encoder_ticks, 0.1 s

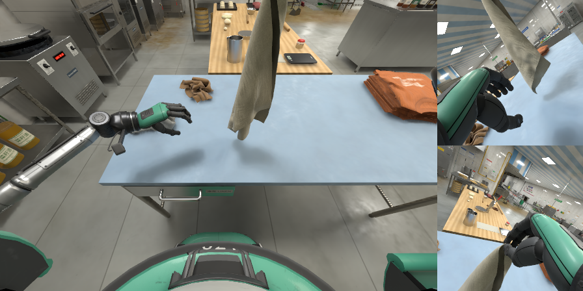R joints 97 33 -53 121 33 -115 76, 492 -105 1296, 56 0 -83, 78 -34 53, 0, tips 17 46 121, 21 58 124, 4 55 124, -13 53 122, -27 56 109. L joints 21 57 -28 106 128 -40 -74, 480 127 952, 26 -61 -75, -30 68 -67, 50, tips 15 -15 124, 21 -79 125, 4 -79 125, -12 -80 121, -27 -82 110. Torso joints 278. Base. Head 0 48. Camera 117 0 1323, 60 0 -80, 0 -100 0
3152,2425,1440,3425,2421,742,2918,0,17,46,121,21,58,124,4,55,124,-13,53,122,-27,56,109,2291,2691,1729,3250,3503,1597,1203,50,15,-15,124,21,-79,125,4,-79,125,-12,-80,121,-27,-82,110,278,0,0,2048,2048,2594

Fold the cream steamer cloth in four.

3333,2442,1260,3372,2551,733,3069,0,17,51,119,21,51,122,4,54,123,-13,54,122,-27,56,109,2289,2690,1729,3248,3504,1596,1201,49,15,-15,124,21,-79,125,4,-79,125,-12,-80,121,-27,-82,110,279,0,0,2048,2047,2594
